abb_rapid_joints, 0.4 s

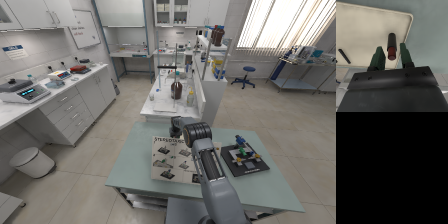R joints -19 64 66 0 50 2, 605 192 85, 0 0 -100, -31 95 0, 38. Torso joints 592. Base. Camera 25 178 830, 77 10 -63, 13 -99 0
MoveAbsJ [-19.4,63.8,66.2,-0.2,49.8,1.6], vmax, fine, tool0;
g_MoveTo 37.7;
Set_torso [591.5];
Set_base [0.0,0.0,0.0];

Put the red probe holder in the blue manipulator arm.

MoveAbsJ [-19.4,63.9,65.9,-0.1,50.1,1.6], vmax, fine, tool0;
g_MoveTo 0.0;
